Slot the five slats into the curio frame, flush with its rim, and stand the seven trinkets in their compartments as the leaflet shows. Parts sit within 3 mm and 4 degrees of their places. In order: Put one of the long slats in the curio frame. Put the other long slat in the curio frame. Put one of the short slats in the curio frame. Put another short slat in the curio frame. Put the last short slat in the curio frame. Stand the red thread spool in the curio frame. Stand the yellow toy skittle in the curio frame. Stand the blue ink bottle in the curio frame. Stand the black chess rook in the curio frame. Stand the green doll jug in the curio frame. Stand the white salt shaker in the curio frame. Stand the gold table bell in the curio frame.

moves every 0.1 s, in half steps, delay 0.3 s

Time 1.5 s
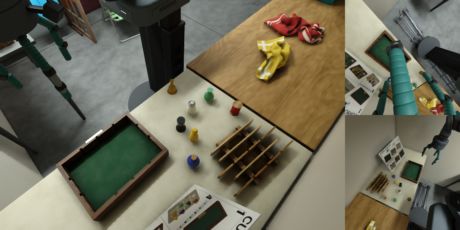C557 R432582331500600500430500571128e444502389

hold
B500500502
B502500507
B503500515
B505500523
B506500530
B508499537
B510499543
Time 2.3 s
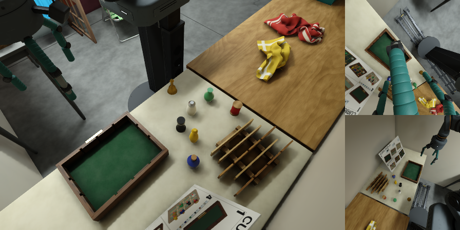C557 R436582330500600500427500569128e445502388

B512499549
B513498555
B514498561
B516497566
B517495571
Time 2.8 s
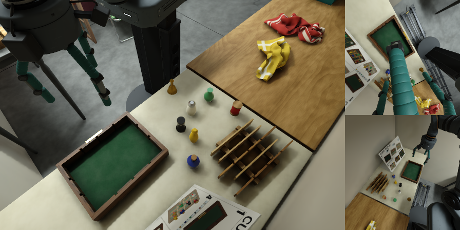C557 R455582323500600500417500556128e455502382

B518493574
B519492577
B520492580
B519490582
B518488583
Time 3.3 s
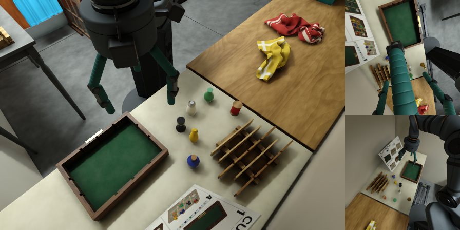C557 R487582320500600500406500533128e471502377

B518487583
B518486583
B517485583
B515484582
B513484579
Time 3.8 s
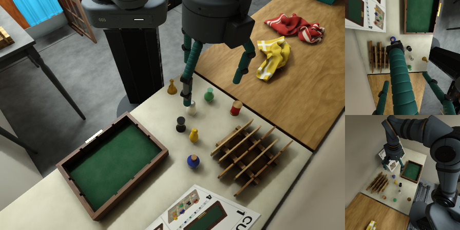C557 R519582328500600500400500505128e489502378

B511484576
B510484573
B509485568
B507486564
B505488559
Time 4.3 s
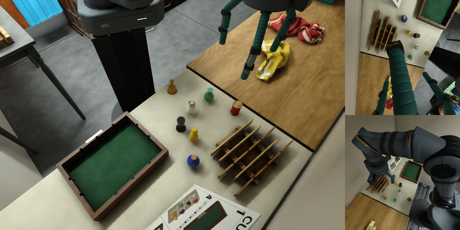C557 R548582349500600500404500472128e503502386

B504489554
B503490548
B503491541
B502493534
B501494527
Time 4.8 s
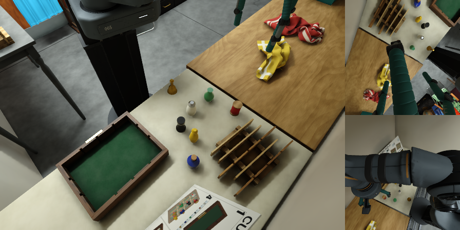C557 R562582372500600500413500451128e510502397

B501496520
B501497513
B500499506
hold
hold
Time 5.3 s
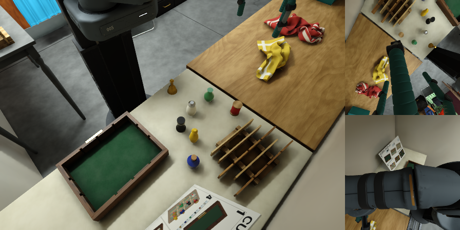C557 R567582384500600500419500442128e512502404

hold
hold
R500512483500488500460
R500528466500476500460
R499544445500462500460
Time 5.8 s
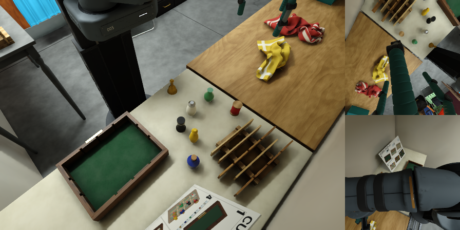C557 R567582384500600500419500441128e512502405

R499554428500450500460
R498560420499446498460
R500562417499444498460
R500564419499442498460
R500564417497442499460
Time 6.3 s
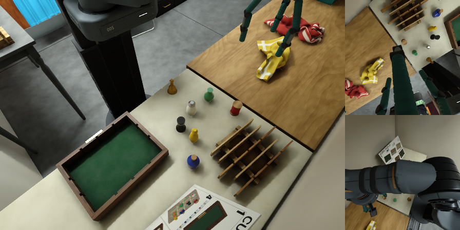C557 R567593371500600500442500418104e515505397

R500562417497444499460
R500562417499444498460
R500564417499444498466
R500564419497444499500
R502564423497446499500
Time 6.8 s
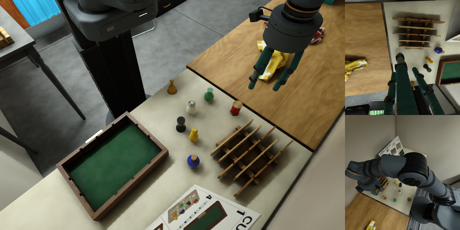C557 R567610348500600499493499400059e519516380

R501566427497448499500
R501570434497454499500
R502572440497460499500
R502574452499468498500
R504574469499478498500
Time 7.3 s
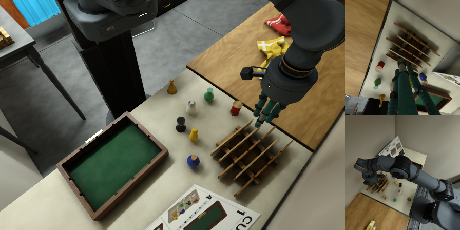C557 R567628328500600499543499409029e522533364

R503558484
R504538494497498497500
R504518499
R503508501
R502502499500500500500
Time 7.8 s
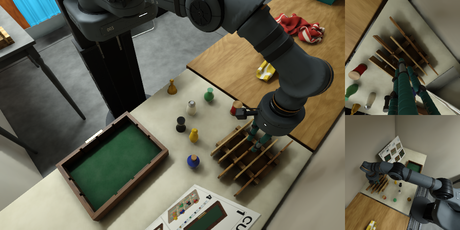C557 R566646319501600499561499421029e523554355

hold
R500500500
hold
hold
R500512500
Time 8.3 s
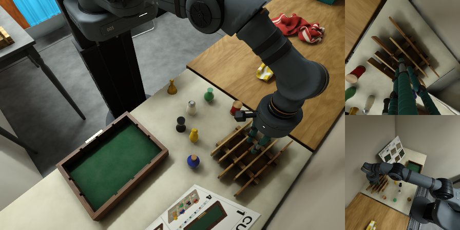C557 R567648318501600498561498421029e523555355

R500526500
R502534499
R502534499
R500528500
R500522500
R502512499
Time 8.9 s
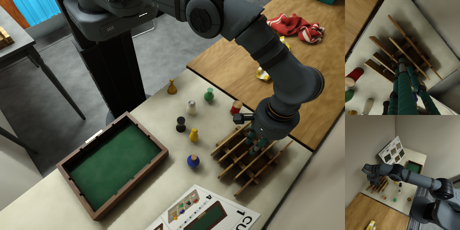C557 R567653318501600498561498421029e523559355

R502504499
hold
hold
R500502500500500500471
hold
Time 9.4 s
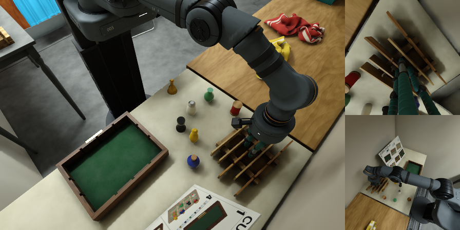C557 R567658318501600498561498421029e523564355

hold
hold
hold
R500498500
hold
hold
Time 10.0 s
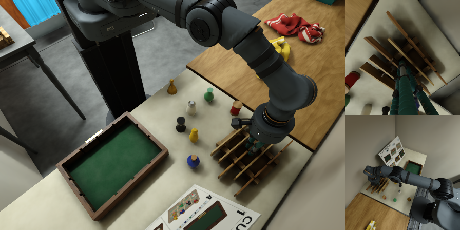C557 R567658318501600498561498421012e523564355

R500488500
R500466500
R492440503500504500500
R482418502500512500500
R458418501503528501500
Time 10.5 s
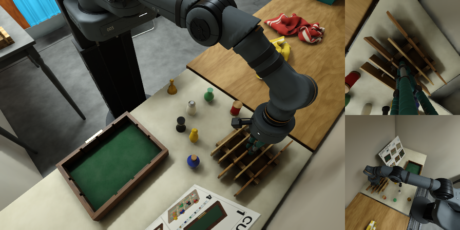C557 R567657318501600498561498421010e523563355

R423440500503548501500
R402468500503564501500
R394486500503570501500
R394498500503572501500e452446496
R392502501503572501500e452456496
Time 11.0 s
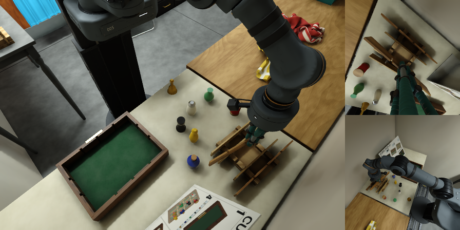C557 R558639318502600498543497410010e518539355

R394500502503570501500e451462494
R394498500503570501500
R393500499503572501500
R393500499503572501500
R395500498503572501500
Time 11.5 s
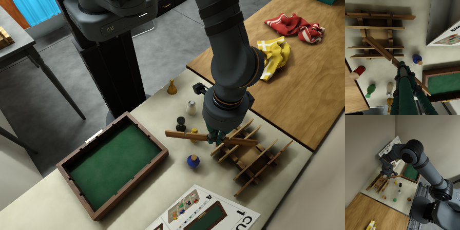C557 R529637318502600498477499403010e503523354

R395500498501572502500
R396500500501570502500
R395500498501570502500
R395500498503570501500
R393500499503572501500
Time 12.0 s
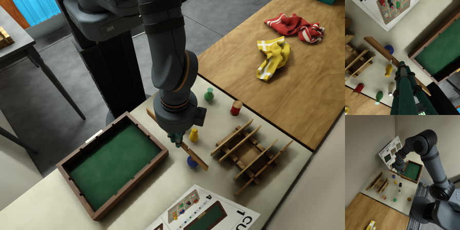C557 R500637317501600499421500439010e487516351

R393500499501572502500
R396500500501572502500
R396498500501570502500
R395498498501570502500
R399506498501568502500
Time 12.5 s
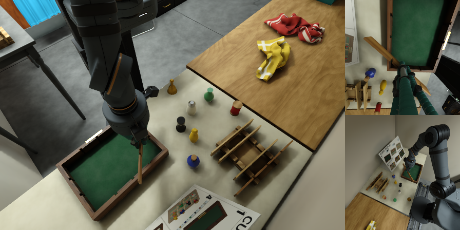C557 R471638317501600500400501503010e469513348

R406516498500564500500
R429524498500548500500
R461530499501526502500
R489526500
R500516500
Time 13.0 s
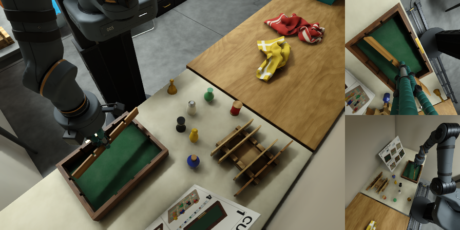C557 R444639316501600500422500563010e451514346

R502506499498500501500
R500502500
hold
hold
hold
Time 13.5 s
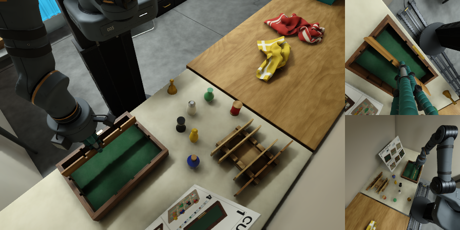C557 R439644316500600500431500572010e447519343

R501512497
R501528496501500497500
R501534496
R499534496
R500532500
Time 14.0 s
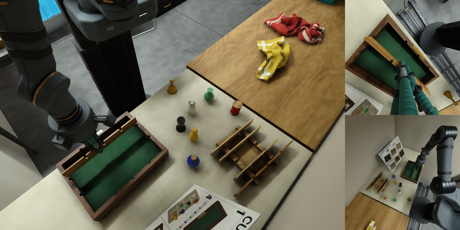C557 R439646316500600500430500572010e447519343

R501532502
R500530500
R500526500
R500516500
hold
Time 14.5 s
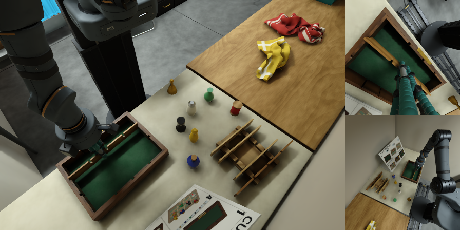C557 R439656316501600501431500572010e445527338

hold
R500500500
hold
hold
hold
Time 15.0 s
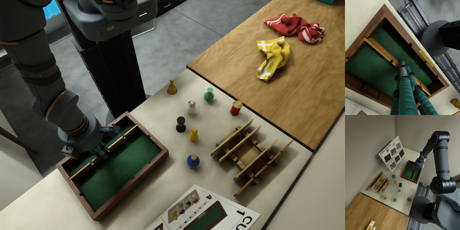C557 R439658316501600500431501572010e444529336

R500500500500500500519
hold
hold
hold
hold
hold
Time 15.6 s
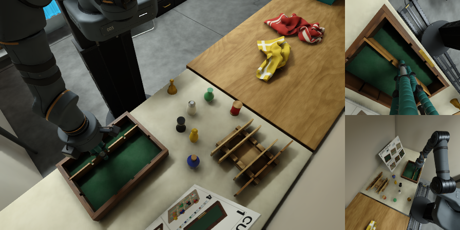C557 R439658316501600500431500572019e444529336

R500492500
R500474500
R508456499
R529442498499500498500
R556442497499502498500
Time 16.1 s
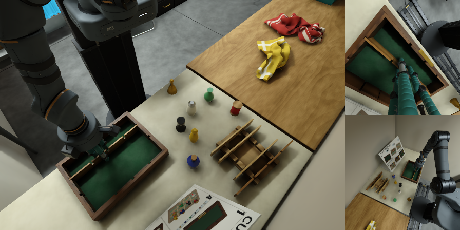C557 R439657316501600500431500572029e444529336

R582460491499502496500
R600478489499502496500
R605488490499502496500
R607492489498502494500
R607494489496502495500
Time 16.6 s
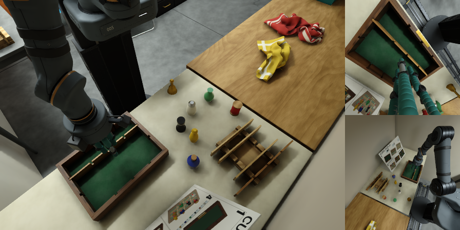C557 R453644314503600499431503573029e453519343

R605496490498502494500
R607496489498502494500
R606498487498502494500
R607500489498502494500
R604500488496504495500
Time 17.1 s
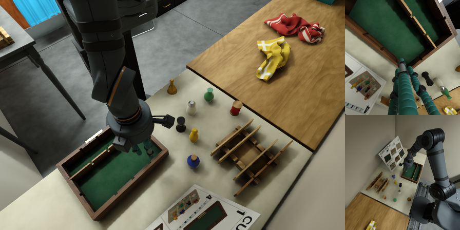C557 R482642311507600497433507574029e472519346

R605500490496504495500
R605500490498502494500
R604500488497502492500
R604500488
R602502488496502495500
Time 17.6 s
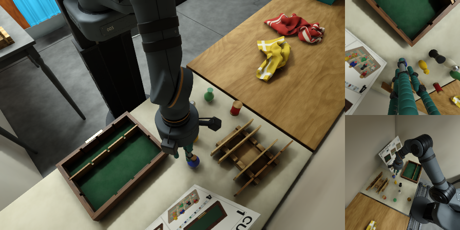C557 R511642309510599495436510576029e489523348

R600502489496502495500
R600504489495502493500
R598504488497502492500
R596506489498502494500
R593510487496502495500
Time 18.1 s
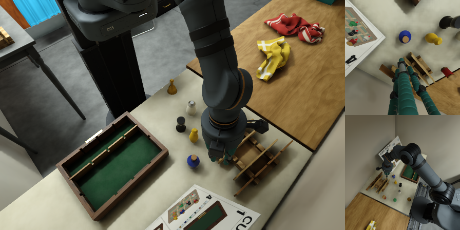C557 R539642306514599493438514577029e503531350

R590514489496502495500
R575518490498502494500
R546522492
R519522493
R505514496
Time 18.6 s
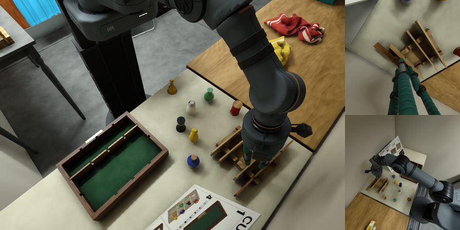C557 R564645304517598491440518578029e515546351

hold
R500502500
hold
hold
hold
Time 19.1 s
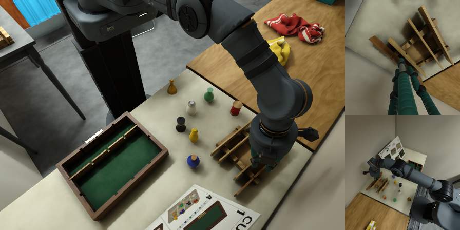C557 R568648303518598491440519578029e518555350

R503512497
R508524493497500499500
R508534493
R508534497
R506530498
R504524499
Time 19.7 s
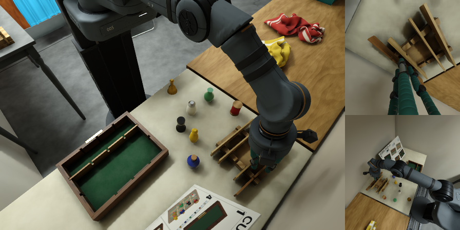C557 R569651302519598490440519578029e518558350

hold
R502504499
hold
hold
R500500500500500500471
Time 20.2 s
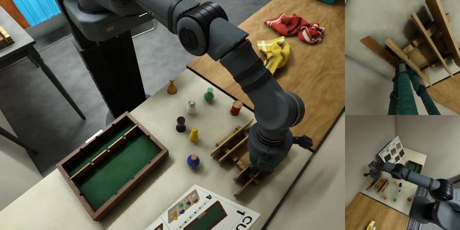C557 R570658302519598490440520578029e518566350

hold
hold
hold
hold
hold
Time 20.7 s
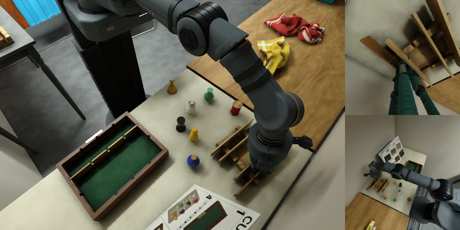C557 R570658302519598490440520578022e518566350

hold
hold
R500496500
R496478501
R489458506
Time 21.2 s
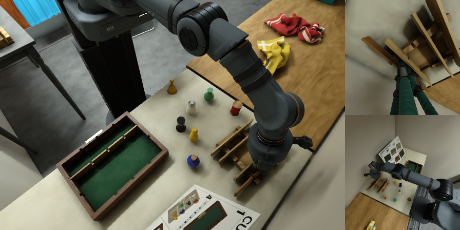C557 R570658302519598490440520578011e518566350

R470442517501500502500
R451438530
R429446539503498503500
R411462541506498504500
R399472533506498506500
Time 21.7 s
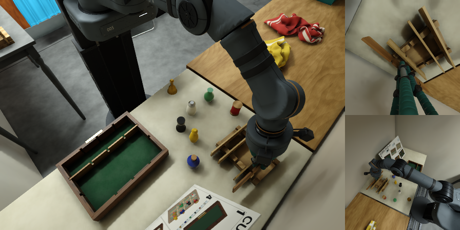C557 R566649304519598489440520578010e518553351

R396478525507496508500
R395482515507496508500
R392484507506498506500
R392486501508498505500
R392488495508496505500
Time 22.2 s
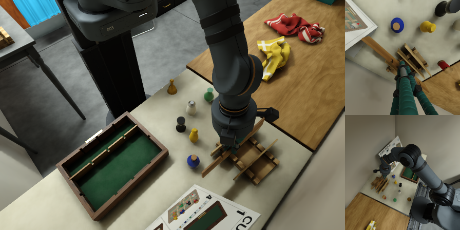C557 R541639312516598492438516577010e507528355

R391490488506496504500
R391492487506496504500
R393492486506498504500
R395494485504498505500
R394496483504496505500
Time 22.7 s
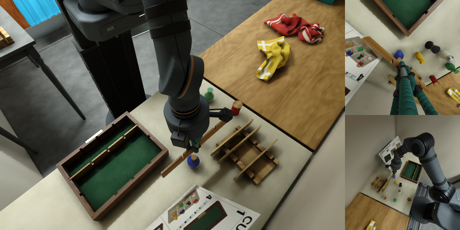C557 R512636311513599498435510575010e491519351

R394498483504496505500
R394500483504498505500
R395502485503498503500
R395506487503498503500
R396512489503498503500
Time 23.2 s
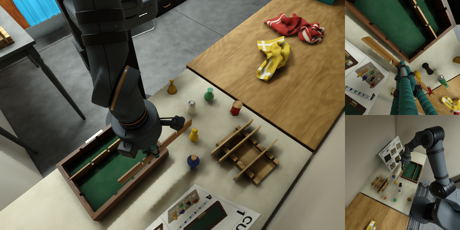C557 R483634307509600502433505574010e473517345

R403524491503498503500
R416534497503498503500
R446536498
R478530499e490524491
R498520501
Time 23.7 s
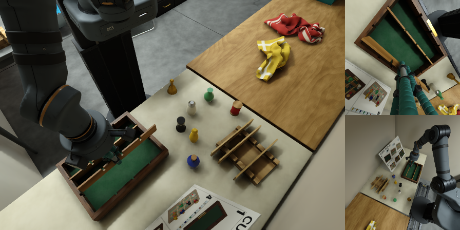C557 R455638304507600505431501572010e455519339

R503510501
hold
hold
R500500500
hold
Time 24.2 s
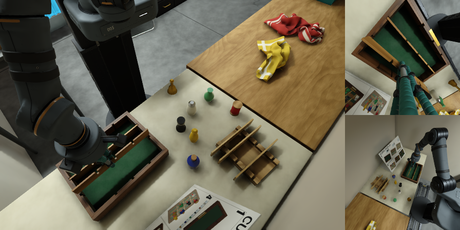C557 R451644304506600505431500572010e451524336

hold
R500514500
R500528500499498498500
R500534500
R500534500
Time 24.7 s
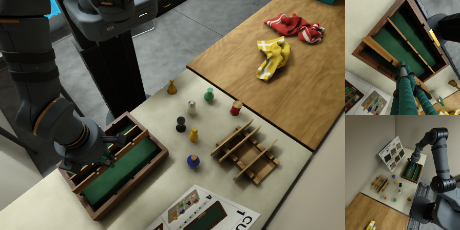C557 R450645304506600505431500572010e451524336

R500532500
R500532500
R500530500
R500526500
R500514500
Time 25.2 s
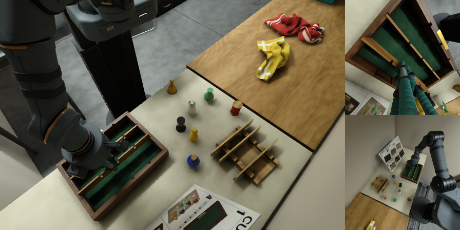C557 R450654304507600505430501572010e450530332

R500504500500500500500
hold
hold
R500502500500500500519
hold
hold
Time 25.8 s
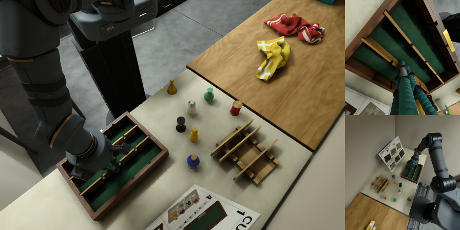C557 R450658304507600505430501572010e450534330

hold
hold
hold
R500488500
R497468499
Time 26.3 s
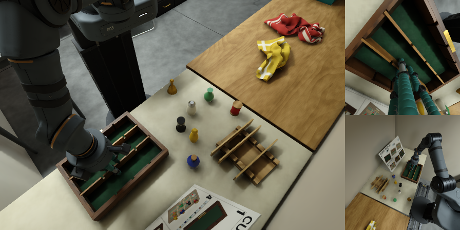C557 R450659304507600505430501572029e450534330

R508448499
R531436504
R561442510501502502500
R586462513499504503500
R602480518
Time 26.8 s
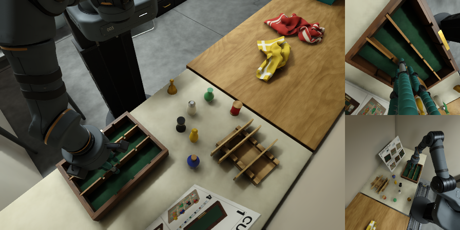C557 R451652304507600505430501572029e451529333

R605488519501502502500
R606492521501504502500
R606494521499504503500
R605496519499504503500
R605498519
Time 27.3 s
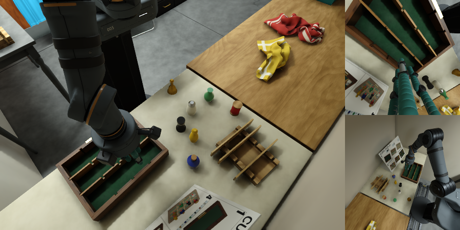C557 R474642308506600504432501573029e468522340

R605500519498502501500
R605500519498504501500
R605500519498504501500
R603502520498502501500
R600502519498502501500
